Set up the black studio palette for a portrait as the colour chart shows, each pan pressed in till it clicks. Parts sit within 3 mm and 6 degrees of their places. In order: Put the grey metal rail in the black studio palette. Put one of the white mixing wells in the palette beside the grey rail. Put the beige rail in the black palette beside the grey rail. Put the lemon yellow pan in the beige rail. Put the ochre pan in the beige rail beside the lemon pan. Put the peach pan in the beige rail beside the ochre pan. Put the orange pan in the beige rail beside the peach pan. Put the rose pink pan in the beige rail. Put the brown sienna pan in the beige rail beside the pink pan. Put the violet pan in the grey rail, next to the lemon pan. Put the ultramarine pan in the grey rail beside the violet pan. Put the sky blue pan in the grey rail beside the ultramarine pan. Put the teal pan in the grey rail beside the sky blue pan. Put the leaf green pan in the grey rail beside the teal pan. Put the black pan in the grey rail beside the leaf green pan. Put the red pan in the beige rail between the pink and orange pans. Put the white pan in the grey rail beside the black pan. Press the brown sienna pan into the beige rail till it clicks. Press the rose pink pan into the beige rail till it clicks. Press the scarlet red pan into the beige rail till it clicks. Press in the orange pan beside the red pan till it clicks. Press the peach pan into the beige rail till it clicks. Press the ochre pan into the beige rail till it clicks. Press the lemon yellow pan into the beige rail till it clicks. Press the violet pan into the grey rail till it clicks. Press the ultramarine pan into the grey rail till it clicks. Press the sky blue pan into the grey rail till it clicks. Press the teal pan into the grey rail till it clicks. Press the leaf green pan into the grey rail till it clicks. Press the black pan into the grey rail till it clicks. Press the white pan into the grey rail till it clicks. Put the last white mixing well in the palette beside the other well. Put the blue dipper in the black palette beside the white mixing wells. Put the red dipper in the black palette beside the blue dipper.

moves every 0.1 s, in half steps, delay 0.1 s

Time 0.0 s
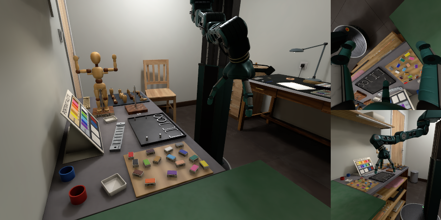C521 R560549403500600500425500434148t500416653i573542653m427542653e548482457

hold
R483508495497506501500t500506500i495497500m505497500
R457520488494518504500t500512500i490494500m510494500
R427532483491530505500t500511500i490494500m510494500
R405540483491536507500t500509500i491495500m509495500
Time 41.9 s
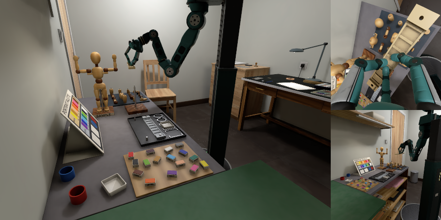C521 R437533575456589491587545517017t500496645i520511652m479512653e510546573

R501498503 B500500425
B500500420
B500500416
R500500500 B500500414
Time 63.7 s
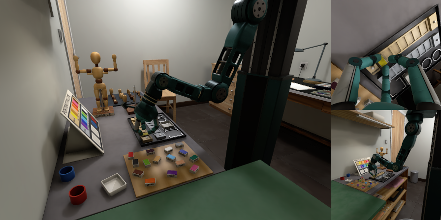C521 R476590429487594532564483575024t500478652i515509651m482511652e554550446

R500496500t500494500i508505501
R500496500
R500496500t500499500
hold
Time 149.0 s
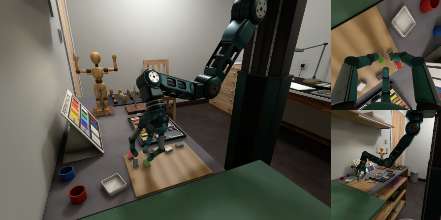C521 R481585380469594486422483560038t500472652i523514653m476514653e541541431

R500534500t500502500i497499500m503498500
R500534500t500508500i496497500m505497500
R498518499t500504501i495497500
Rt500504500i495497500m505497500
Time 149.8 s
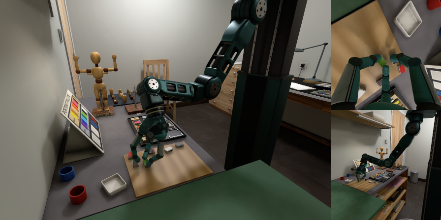C521 R481591380469594486422483560024t500479652i516509651m481511652e541541432

hold
Rt500509496
hold
hold
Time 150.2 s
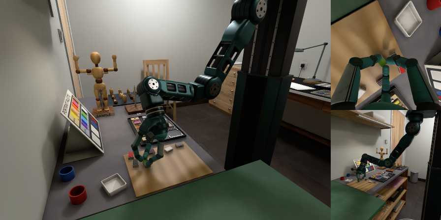C521 R481591380469594486422483560018t500479652i508505648m481511653e541541432

R500484500500502500500
R500470504500506500500
R499464522500520500500
R500472546500536500500
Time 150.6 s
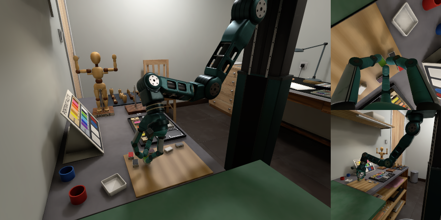C521 R481586381468594488426483565018t500479652i508505648m481511653e542542432

R500478576500550500500
R499484598500558500500
R498488610500560500500
R497492612500560500500
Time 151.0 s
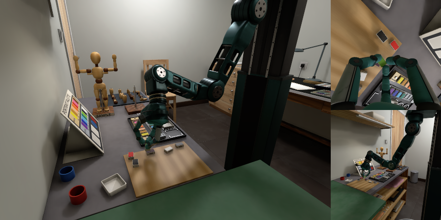C521 R481583400466594501455483588018t500479652i508505648m481511653e549547441

R496494609500558500500
R496498609502556501500
R496498609502556501500
R496500609502556501500
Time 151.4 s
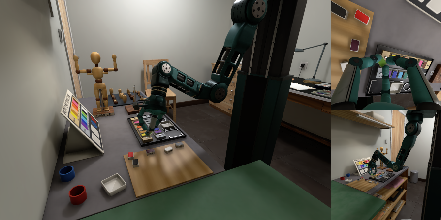C521 R480582423469594514493483598018t500479652i508505648m481511653e555551448

R496502609500556500500
R496506609500558500500
R496508609502558501500
R496510605502558501500
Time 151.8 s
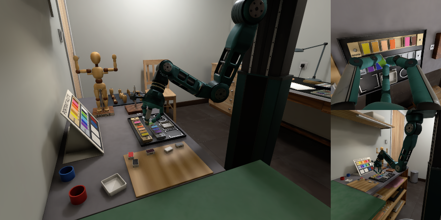C521 R480582443476594523528484595018t500479652i508505648m481511653e558552452

R497512586502554501500
R497516562500546500500
R499520532503528499500
R499522513502514501500
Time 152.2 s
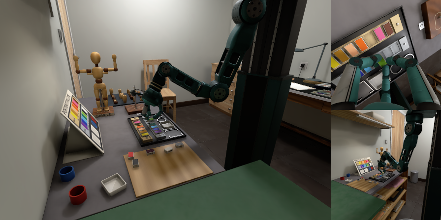C521 R479586460487594530560483578018t500479652i508505648m481511653e559552456

R500516500
hold
hold
hold
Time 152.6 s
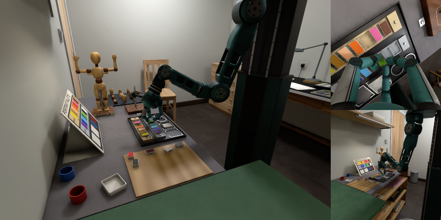C521 R479588460487594531562483577018t500479652i508505648m481511653e560553456

hold
R499502502
R501504503500502500500
R501508503
R502508501
R500510500
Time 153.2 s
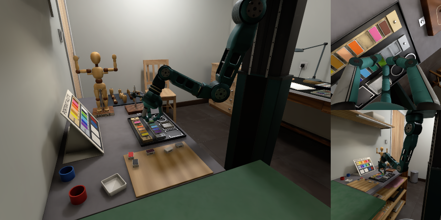C521 R479589460487594531563483576018t500479652i508505648m481511653e561553456

R500508500
Rt500505498i504502502m507496496
R500498500t500498499i510506503m500500498
Rt500494500i514508504m495503499
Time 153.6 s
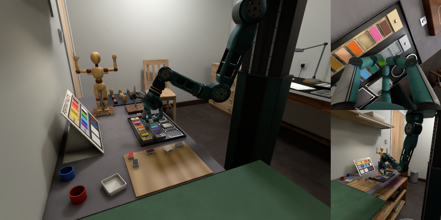C521 R479590460487594531563483576019t500479652i510506649m482511652e561553456

R500496500t500494500i512507503m494503500
R500496500m495503501
R500496500
hold
